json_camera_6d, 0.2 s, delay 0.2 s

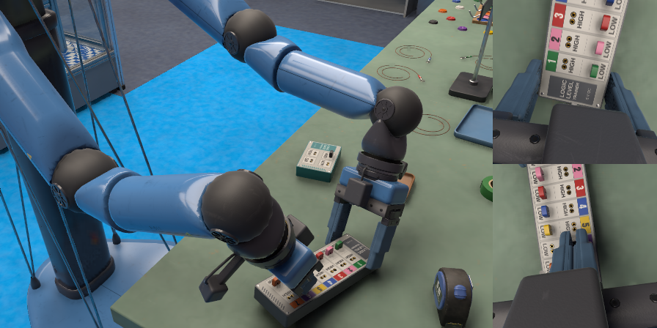R 78 161 693, 39 52 76, 63 44 -64, 5. L 169 134 784, -24 95 20, -64 -31 70, 71. Camera 592, -1 -82 -58
{"right": {"position": [0.078, 0.161, 0.693], "rotation": [0.664, -0.731, 0.158, 0.635, 0.439, -0.635], "gripper": 0.005}, "left": {"position": [0.169, 0.134, 0.784], "rotation": [-0.731, -0.035, -0.681, -0.640, -0.310, 0.703], "gripper": 0.071}}

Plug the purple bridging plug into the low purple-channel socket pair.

{"right": {"position": [0.079, 0.174, 0.697], "rotation": [0.664, -0.731, 0.157, 0.634, 0.439, -0.637], "gripper": 0.000}, "left": {"position": [0.168, 0.145, 0.791], "rotation": [-0.742, -0.031, -0.669, -0.628, -0.315, 0.711], "gripper": 0.061}}
